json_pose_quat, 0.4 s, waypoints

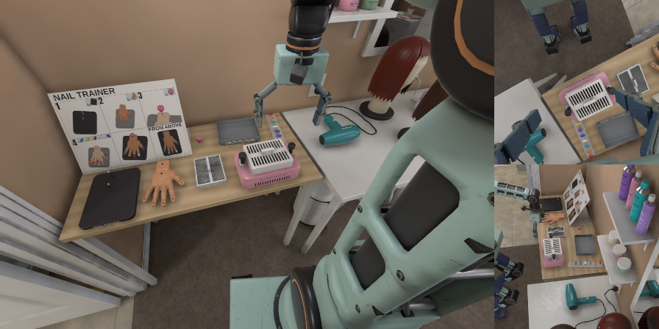R 414 2 285, 0 0 -100, 0 100 0, 138. Base. Camera -5 131 600, 66 -3 -75, -5 -100 0
{"arm": {"position": [0.414, 0.002, 0.285], "rotation": [0.002, 0.000, 1.000, 0.000], "gripper": 0.138}, "base": [0.000, 0.000, 0.000]}

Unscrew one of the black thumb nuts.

{"arm": {"position": [0.417, 0.002, 0.284], "rotation": [0.000, 0.000, 1.000, 0.000]}, "base": [0.055, 0.000, 0.000]}
